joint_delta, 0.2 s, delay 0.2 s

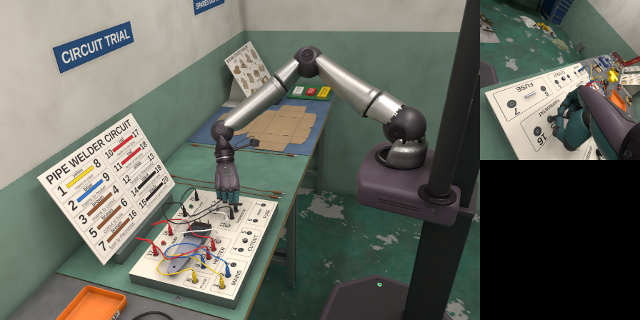R joints 10 66 48 78 -9 59 -101, 500 249 851, 0 0 -100, -59 81 0, 0, tips 17 36 106, 19 53 108, 6 43 73, -10 40 65, -21 39 59. Torso joints 681. Base. Camera -59 1083 1591, 46 -73 -50, -86 -50 -7

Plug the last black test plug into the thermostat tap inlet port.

R495512495495496495498500t502513493i503489493m500500496r500500496l501500496 B500500500
